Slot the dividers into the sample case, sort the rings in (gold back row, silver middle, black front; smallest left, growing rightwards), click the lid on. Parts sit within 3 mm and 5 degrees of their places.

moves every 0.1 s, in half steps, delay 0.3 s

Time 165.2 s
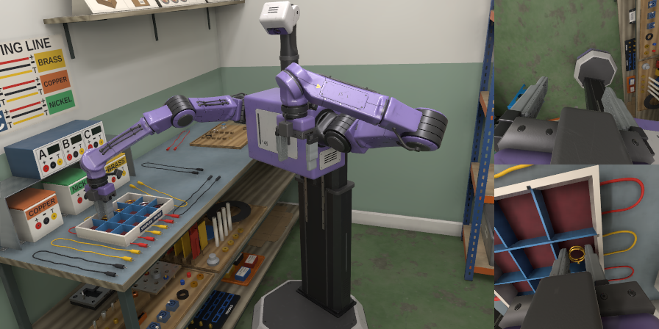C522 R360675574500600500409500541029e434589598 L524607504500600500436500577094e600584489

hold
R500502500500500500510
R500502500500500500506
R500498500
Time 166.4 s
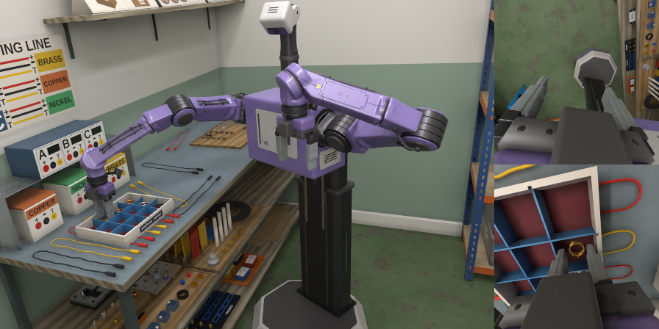C522 R360672574500600500409500541035e434586598 L524607504500600500436500577094e600584489

R523474568501500498500e524452503
R521488561
R512496541
hold
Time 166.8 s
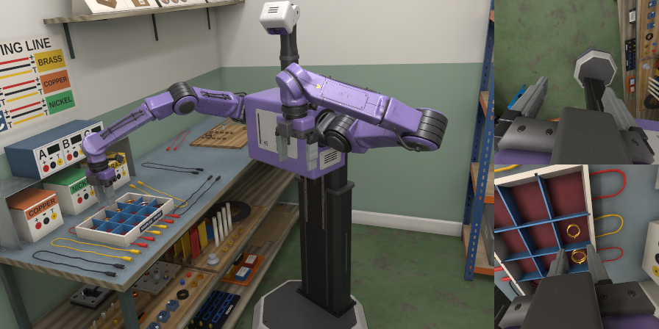C522 R362661580499600500409499541035e438576599 L524607504500600500436500577094e600584489

hold
R501500502
hold
hold
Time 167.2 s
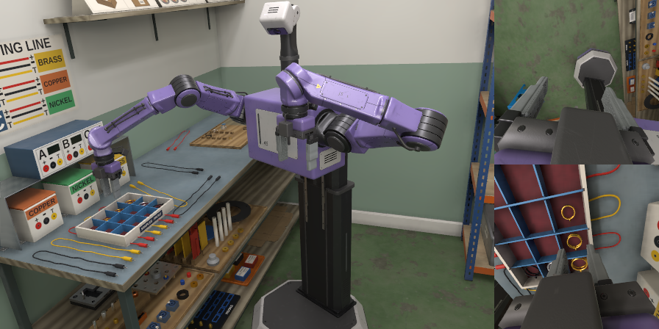C522 R364659588500600500409500540035e440571600 L524607504500600500436500577094e600584489

B496500498
B486500491
B471501481
B458501471
R507494511 L507494511 B448502465
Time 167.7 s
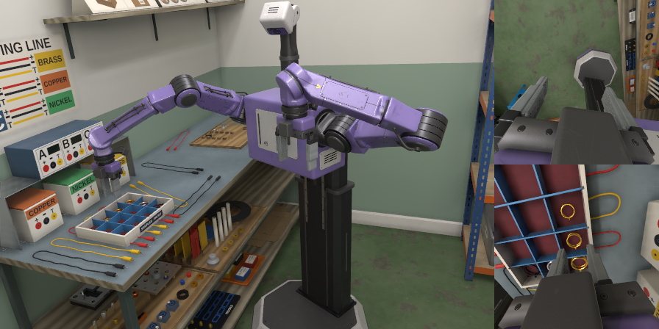C522 R364660588500600500409500541035e441571600 L524607504500600500436500577094e601584489

B442502462
R501498502 B441502462
B446502465
B454501469
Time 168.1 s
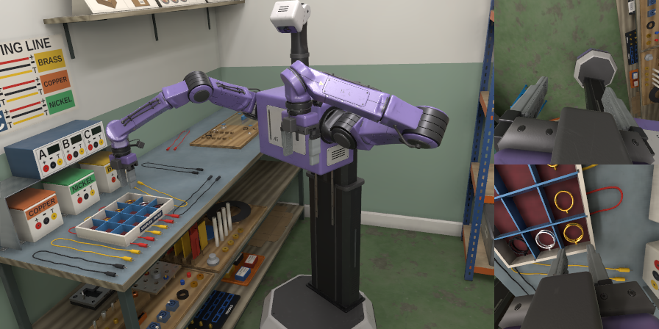C522 R376660612500600500412500548035e453571618 L529607516500600500442500582094e604584495

B466501478
B481500488
R495504494 L495504494
hold
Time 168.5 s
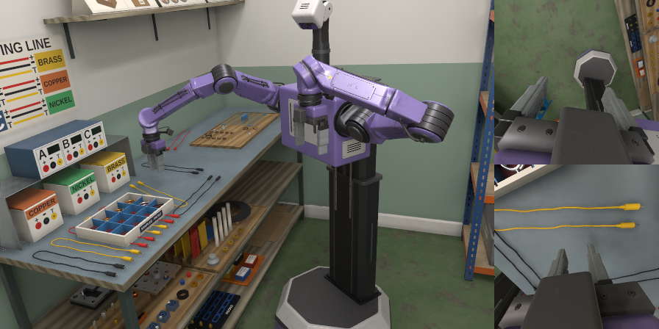C522 R397659644500600500418500557035e473571641 L538607532500600500451500587094e610584502

hold
hold
hold
hold
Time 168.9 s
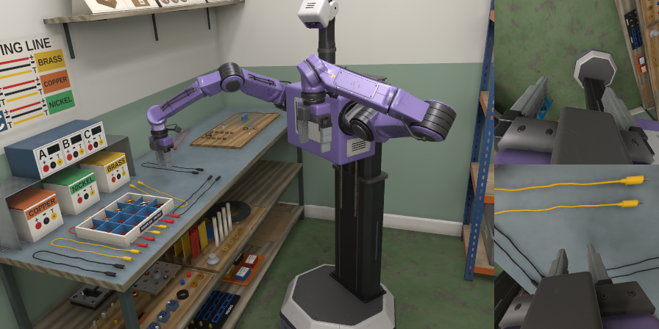C522 R401659649500600500419500558035e478571645 L540607534500600500453500588094e612585504

hold
hold
R513500525500508500500
R531498555500516500500
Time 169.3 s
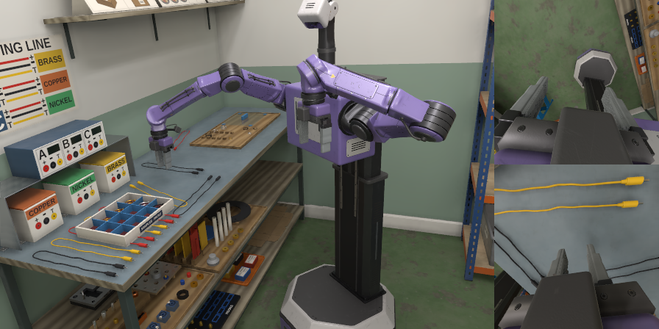C522 R401659649500600500419500558035e478571645 L540607535500600500453500588094e611585504

R548498590500524500500
R559498610500530500500
R565500622500536500500e519458518
R570500626500538500500e516462522
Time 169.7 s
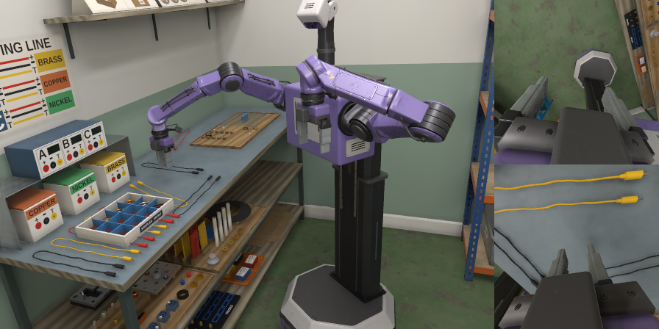C522 R402660652500600500421500561035e478570645 L540607534500600500453500588094e611585504

R572500628500538500500e511466526
R573500631501538498500e507468533
R573500631501538498500e502472540
R573500631501538498500e499476544
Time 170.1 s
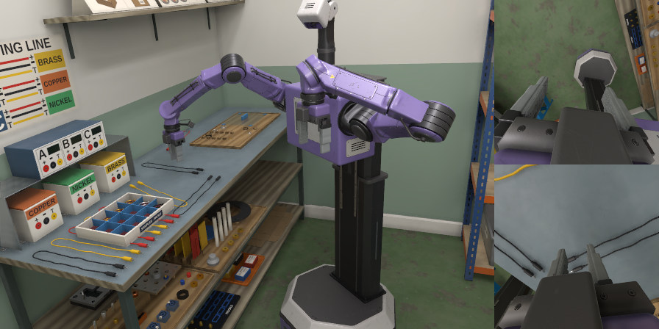C522 R411659668500600500431500573035e481562649 L540607534500600500453500588094e611585504

R573500631501538498500e498480548
R571500630500538500500e494484553
R572500628500538500500
R571500630502538501500
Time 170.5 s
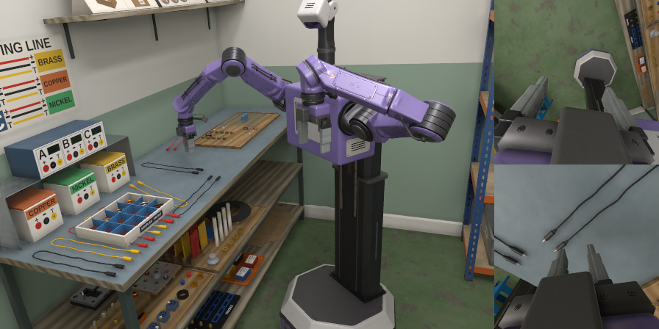C522 R424659692500600500451500587035e482557655 L540607534500600500453500588094e611585504

R571500630502538499500
R573500631502538499500e486498567
R571500630501538498500e485502571
R571500630500538500500e487506576
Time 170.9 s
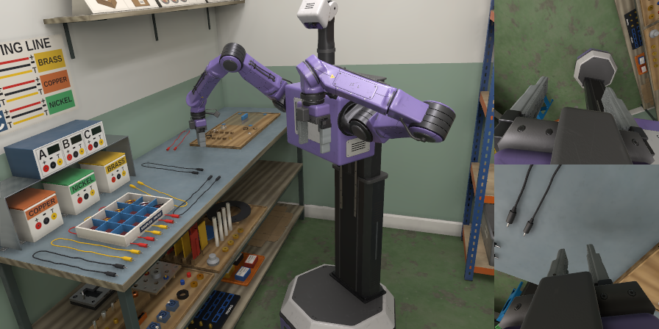C522 R435659714500600499471501596035e481555665 L540607534500600500453500588094e611585504

R571500630500538500500e490510581
R573500631502538501500e492514581
R573500631502538499500
R571500630502538499500
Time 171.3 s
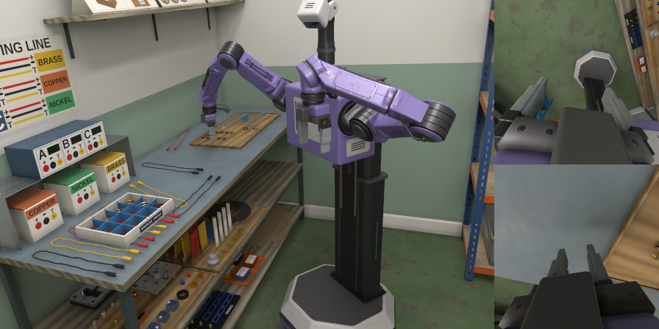C522 R446659735500600499492501600035e479554676 L540607534500600500453500588094e611585504

R571500630501536498500
R571500630500536500500
R573500631502538501500e509534595
R573500631502538501500e513540594
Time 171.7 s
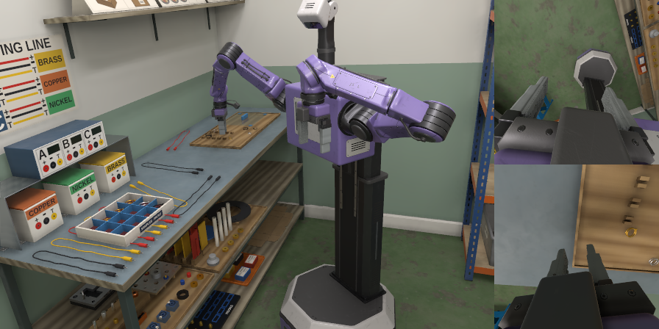C522 R458659757500600500514500599035e478557691 L540607534500600500453500588094e611585504

R573500631502538499500
R571500630502538499500
R571502630502538501500
R570504628502538501500
